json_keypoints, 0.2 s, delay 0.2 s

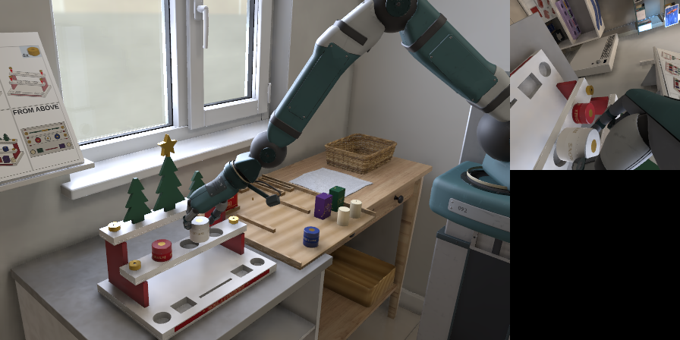R 445 -479 975, -14 -51 -85, 97 -25 -1, 24, tips 15 19 124, 15 72 125, 6 44 63. Base. Camera 1012 226 1439, -68 -65 -35, -70 72 3
{"arm": {"points": [461.8, -417.3, 1076.8, 423.7, -473.5, 975.3, 466.8, -484.5, 975.0], "thumb": [15.3, 18.9, 124.5], "index": [15.4, 72.2, 125.5], "middle": [6.4, 44.5, 62.7]}, "base": [0.0, 0.0, 0.000]}

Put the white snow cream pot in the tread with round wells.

{"arm": {"points": [465.0, -453.2, 1054.9, 432.2, -510.2, 953.4, 460.1, -518.4, 953.2], "thumb": [16.1, 32.6, 122.3], "index": [16.2, 58.6, 123.2], "middle": [6.4, 44.5, 62.6]}, "base": [0.2, 0.0, 0.000]}
